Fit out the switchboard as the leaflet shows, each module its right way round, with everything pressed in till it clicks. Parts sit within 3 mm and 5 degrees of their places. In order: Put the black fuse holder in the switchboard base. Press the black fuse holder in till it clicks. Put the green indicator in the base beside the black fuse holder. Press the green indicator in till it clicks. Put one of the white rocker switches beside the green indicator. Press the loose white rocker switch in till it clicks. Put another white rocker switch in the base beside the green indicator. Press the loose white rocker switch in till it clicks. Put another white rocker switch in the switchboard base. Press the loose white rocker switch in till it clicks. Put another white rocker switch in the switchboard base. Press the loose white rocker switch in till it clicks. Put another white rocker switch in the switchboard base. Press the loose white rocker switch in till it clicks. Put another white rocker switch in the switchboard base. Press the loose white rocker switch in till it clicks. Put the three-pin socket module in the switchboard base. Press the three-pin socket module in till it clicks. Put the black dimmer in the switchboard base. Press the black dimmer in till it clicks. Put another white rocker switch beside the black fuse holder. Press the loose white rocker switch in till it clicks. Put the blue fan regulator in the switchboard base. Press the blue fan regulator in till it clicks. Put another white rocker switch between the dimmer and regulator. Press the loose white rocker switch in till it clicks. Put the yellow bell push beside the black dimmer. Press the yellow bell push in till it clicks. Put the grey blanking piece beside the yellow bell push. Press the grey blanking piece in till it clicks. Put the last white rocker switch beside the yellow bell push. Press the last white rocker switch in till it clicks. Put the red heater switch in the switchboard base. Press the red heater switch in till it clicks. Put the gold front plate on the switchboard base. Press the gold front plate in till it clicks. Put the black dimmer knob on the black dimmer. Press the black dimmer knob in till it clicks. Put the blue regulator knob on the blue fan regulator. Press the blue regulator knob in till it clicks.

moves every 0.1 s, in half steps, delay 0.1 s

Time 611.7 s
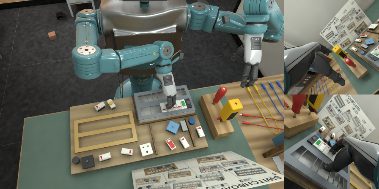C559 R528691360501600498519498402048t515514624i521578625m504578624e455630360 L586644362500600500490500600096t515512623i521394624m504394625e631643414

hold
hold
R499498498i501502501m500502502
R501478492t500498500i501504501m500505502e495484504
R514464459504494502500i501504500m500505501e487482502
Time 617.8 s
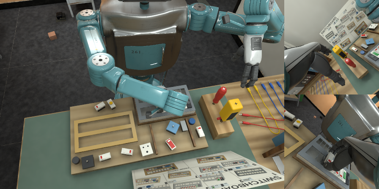C559 R516686350500600500480500598039t515519624i521573626m504574625e464640360 L586644362500600500490500600096t515512623i521394624m504394625e631644414

R500512500
R500516500
R500514500
R500514500
R500514500
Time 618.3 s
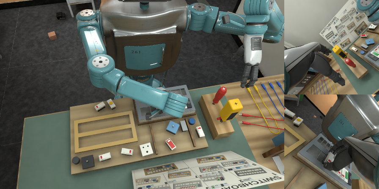C559 R516690350500600500480500598039t515519624i521573626m504574625e464642360 L586644362500600500490500600096t515512623i521394624m504394625e631644414

R500516500
R500516500
R500512500
hold
Rt501522495m501493498
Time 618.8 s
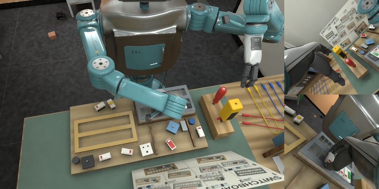C559 R516693351500600500480500598039t515519624i521573626m504574625e464644359 L586644362500600500490500600096t515512623i521394624m504394625e631644414

hold
hold
Rt500511498i500493498m500496499
Rt501500500i499500500m499500500
Rt500499500i500501500m500501500
Rt500499500i500502500m500502500
